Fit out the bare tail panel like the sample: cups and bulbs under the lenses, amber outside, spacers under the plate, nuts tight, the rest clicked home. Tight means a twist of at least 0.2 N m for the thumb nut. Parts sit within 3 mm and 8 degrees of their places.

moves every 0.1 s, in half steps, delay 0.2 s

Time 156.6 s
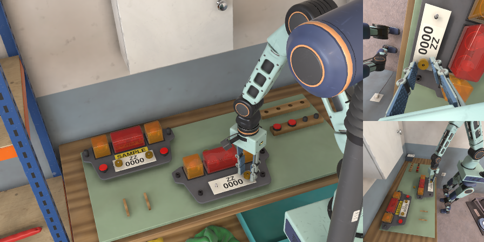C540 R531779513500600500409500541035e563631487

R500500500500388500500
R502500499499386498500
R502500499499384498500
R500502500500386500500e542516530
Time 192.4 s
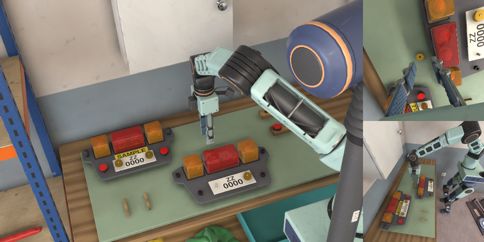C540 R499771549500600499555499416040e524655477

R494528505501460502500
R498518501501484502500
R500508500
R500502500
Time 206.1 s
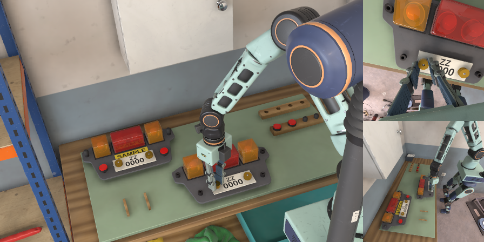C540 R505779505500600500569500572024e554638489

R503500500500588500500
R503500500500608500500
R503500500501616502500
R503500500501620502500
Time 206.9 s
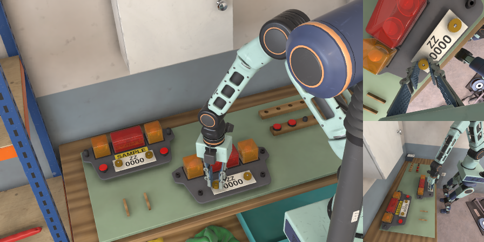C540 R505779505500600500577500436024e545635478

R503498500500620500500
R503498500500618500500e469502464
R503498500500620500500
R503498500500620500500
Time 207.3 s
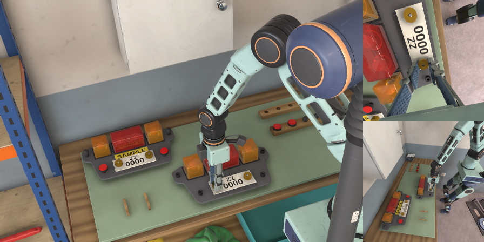C540 R505779505500600500499500400024e539635471

R503498500500620500500
R502498499500618500500
R502498499501620502500e470510460
R502498499500620503500
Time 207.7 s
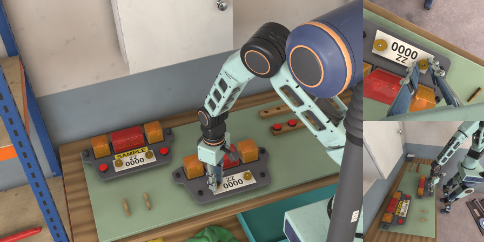C540 R505780505500600500429500429024e533637464

R502498499500620503500
R502498499498618501500
R500498500500620500500e469518458
R499498498501618502500
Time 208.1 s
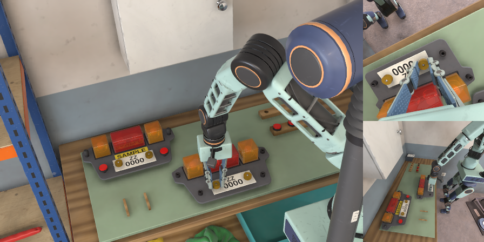C540 R505780505500600500401500510024e527639457

R499498498501618502500
R499498498500618500500e470524460
R499498498501614502500
R499498498501614502500
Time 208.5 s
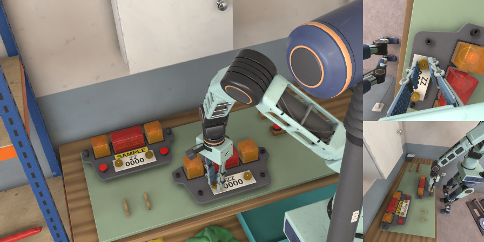C540 R506780505500600500446500584024e521644448

R499498498500618500500e473528463
R499498498500616500500
R499496498501596502500
R499496498501574502500e485520476
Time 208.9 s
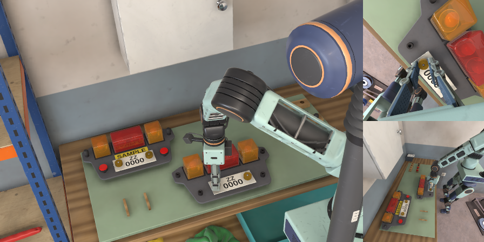C540 R506780505500600500540500592024e516650441

R499496498500542500500
hold
R499496498500502500500
hold
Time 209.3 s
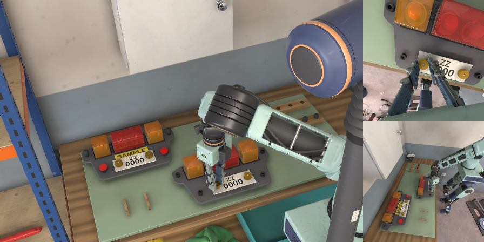C540 R506780505500600500570500572024e513653438

R499496498500498500511
hold
hold
hold
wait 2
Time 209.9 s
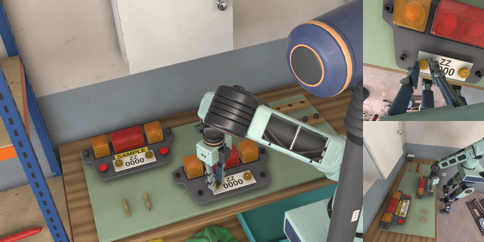C540 R506780505500600500570500571024e513653438

hold
R501502502500500500500
R501502502500496500500
R502500499500470500500
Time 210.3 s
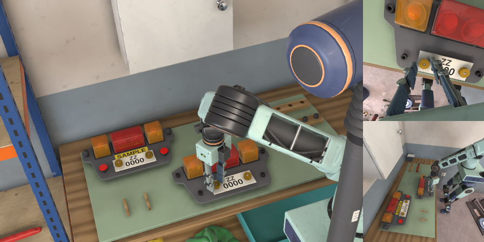C540 R505779505500600500569500572035e513653438

R500500500500440500500
R500500500500412500500
R501500502502392499500e521476527
R501500502502384499500
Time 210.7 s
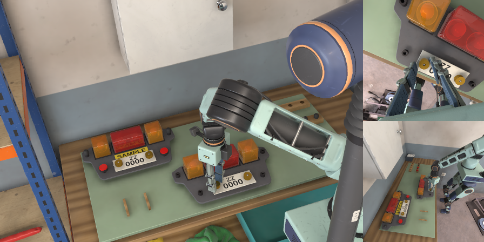C540 R505780505500600500535500594035e516649441

R503500500500384497500
R501500502499386498500
R500500500499382498500e524478534
R500498500500382500500
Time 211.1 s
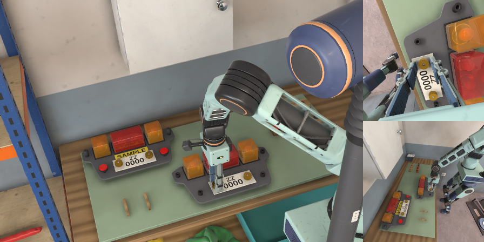C540 R506780505500600500441500581035e521644449

R500500500500384500500
R501500502502384499500
R500500500500384497500
R500500500499384498500e525488532
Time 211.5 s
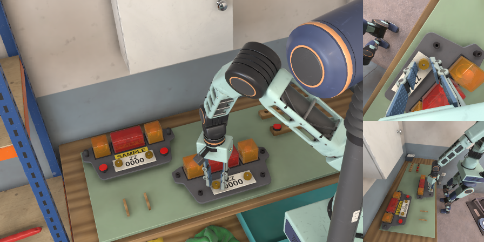C540 R506779505500600501400500505035e527639456

R500500503500384500500
R501500502500386500500
R502500499500386497500
R500500500500384497500
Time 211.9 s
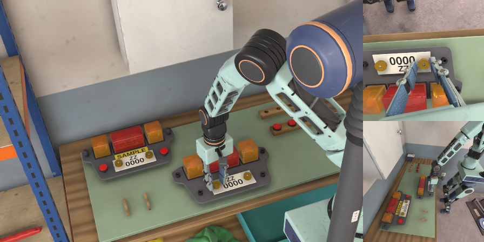C540 R506779505500600500425500434035e533637464

R500500500499384498500
R500500500500384500500
R500500500500382500500
R500500500499384498500e522498529
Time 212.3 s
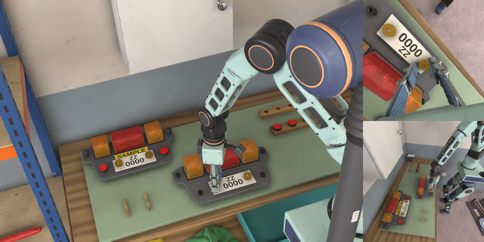C540 R505779505500600500515500401035e539635471

R500500500499384498500
R500500500502384499500
R501500502502384499500
R500500500499386498500
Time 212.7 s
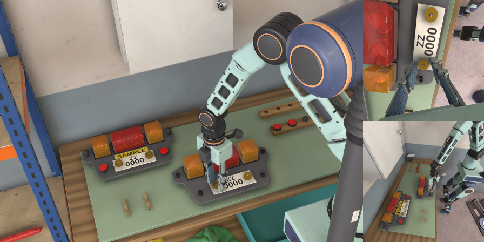C540 R505779505500600500580500440035e544635478

R500502500499384498500
R502502499500386500500
R502500499500386500500e526508527
R500500500500404500500
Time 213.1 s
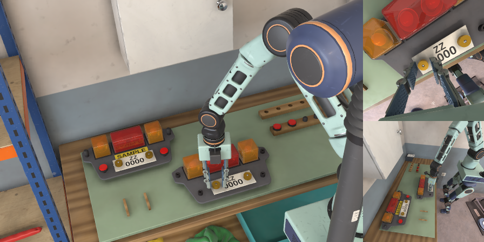C540 R506779505500600500594500533035e551637485

R500500500499426498482
R500500500499460498500
hold
hold
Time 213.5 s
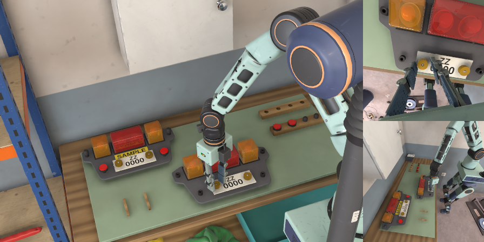C540 R505779505500600500569500572025e554638490

hold
hold
R503500503500506500491
R503500503500530500500
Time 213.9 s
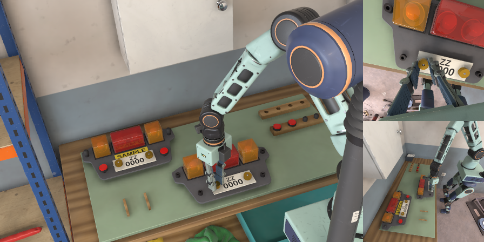C540 R505779505500600500570500572024e554638490

R503500503501560502500
R503500503501588502500
R503500503500608500500
R503500503500620500500
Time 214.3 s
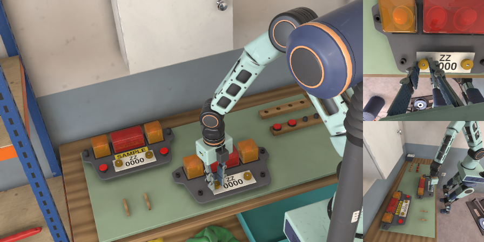C540 R505779505500600500595500530024e552637487

R503500503501622502500e466492461
R503500503501622502500
R504500502500620500500
R504500502500620500500
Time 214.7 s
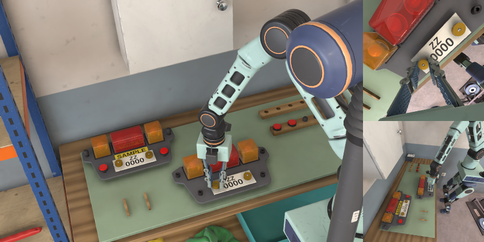C540 R505780505500600499583500445024e546636480

R504498502502620499500
R504498502502620499500
R503498500500622500500e468502459
R503498500500620500500
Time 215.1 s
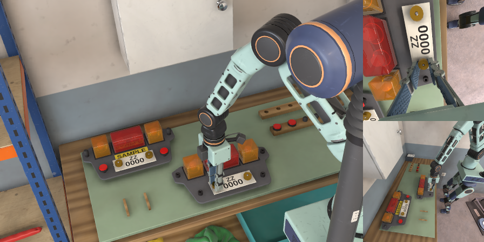C540 R505780505500600499510500401024e540635473

R503498500500620500500
R503498500500620500500
R503498500500620500500
R503498500500618500500
